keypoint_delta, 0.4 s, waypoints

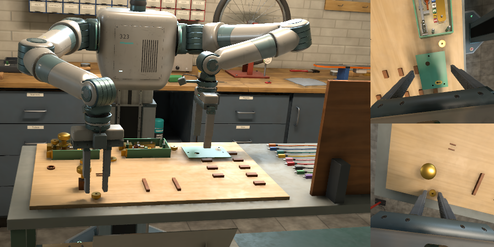R -197 555 1227, 0 100 0, 94 0 34, 36. L 96 529 1628, -1 100 -1, -24 0 97, 122. Base. Camera 1481, 2 28 96, 100 -7 0

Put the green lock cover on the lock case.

R500500500500500499500500499 L518528504502499500502500500 B500500500
